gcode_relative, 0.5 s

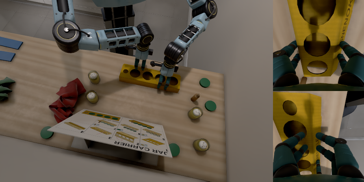R 331 36 923, 0 0 -100, -89 46 0, 25, tips 19 -40 131, 19 1 127, -19 1 127, -19 -37 131. L 450 135 895, 8 -4 -100, -88 47 -9, 96, tips 19 57 129, 19 -55 131, -19 -54 130, -19 60 130. Base. Camera 780 -145 1648, -36 14 -92, 27 96 4

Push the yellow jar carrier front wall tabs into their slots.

T1 G91 G1 X-3.7 Y-1.2 Z-8.7 A0.0 B0.0 C0.0 S24.9
T2 G91 G1 X0.0 Y0.0 Z0.0 A0.0 B0.0 C0.0 S80.9
